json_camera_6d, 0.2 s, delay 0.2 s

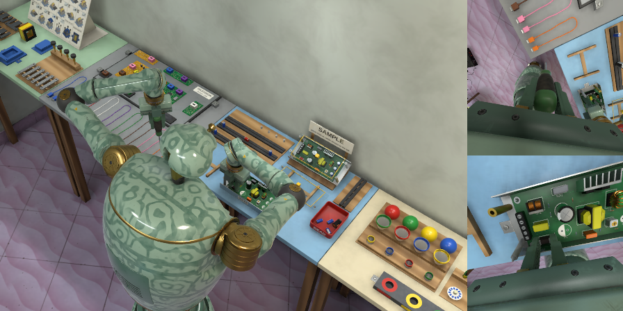R 2 120 2000, -3 66 75, 77 49 -41, 19. L -277 -114 1897, -2 67 74, 98 -14 16, 29. Base. Camera 1602, 2 -67 -75
{"right": {"position": [0.002, 0.120, 2.000], "rotation": [0.637, -0.564, 0.525, 0.770, 0.491, -0.407], "gripper": 0.019}, "left": {"position": [-0.277, -0.114, 1.897], "rotation": [-0.211, -0.726, 0.654, 0.977, -0.143, 0.157], "gripper": 0.029}, "base": [0.000, 0.000, 0.000]}

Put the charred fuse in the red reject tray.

{"right": {"position": [0.017, 0.094, 1.961], "rotation": [0.651, -0.559, 0.515, 0.759, 0.497, -0.420], "gripper": 0.000}, "left": {"position": [-0.277, -0.114, 1.896], "rotation": [-0.211, -0.727, 0.654, 0.977, -0.143, 0.157], "gripper": 0.019}, "base": [0.000, 0.000, 0.000]}
